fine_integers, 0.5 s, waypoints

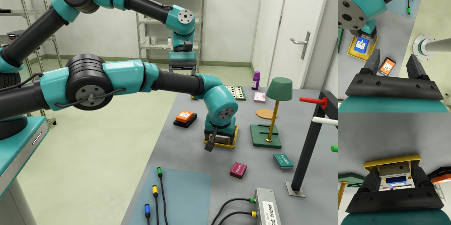R 859 15 26, 16 40 -90, -93 36 0, 73. L 731 109 208, -7 -57 -82, -99 13 0, 66. Camera 642 -685 513, 4 88 -48, 100 -6 -2
85907,1526,2601,-15584,22687,3490,7339,73093,10893,20770,17261,-19767,5543,6572

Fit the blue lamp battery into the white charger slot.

85907,1523,5101,-15583,22515,3487,7464,73165,10825,20761,17230,-19691,5541,6572
